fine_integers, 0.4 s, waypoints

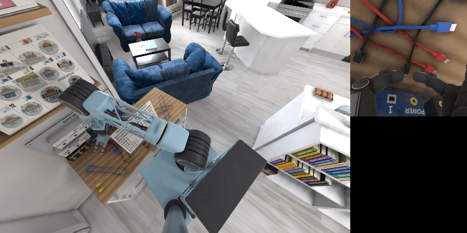R 712 377 856, 19 23 -96, -56 83 9, 17, tips 0 -21 158, 30 124 157, 0 19 160, -30 123 159. Base. Camera -6 158 1898, 41 -35 -84, -65 -76 0
71242,37712,85614,-8272,27630,2387,1683,0,-2134,15804,3034,12431,15718,0,1879,16042,-3034,12291,15866,0,0,0

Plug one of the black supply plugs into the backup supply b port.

71628,38188,82766,-6254,28655,2009,1713,0,-2123,15808,3034,12413,15723,0,1887,16034,-3034,12539,15624,-2,0,0
